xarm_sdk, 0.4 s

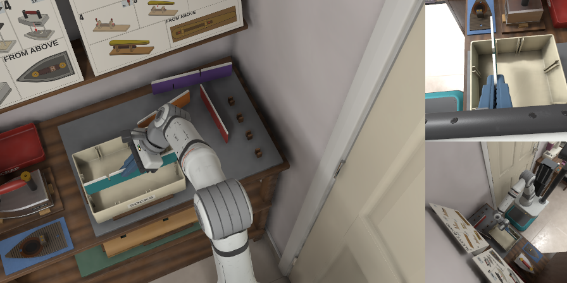R 530 120 153, 2 64 -77, 100 -1 1, 2. Base. Camera -128 170 1505, 42 -19 -89, -41 -91 0
arm.set_servo_cartesian([529.6, 120.1, 153.1, 179.4, -40.1, 89.6])
arm.set_gripper_position(15)
base.move(0.0, 0.0, 0.0)

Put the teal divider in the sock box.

arm.set_servo_cartesian([530.0, 121.3, 133.2, 179.4, -40.1, 89.6])
arm.set_gripper_position(3)
base.move(-0.1, 0.0, 0.0)
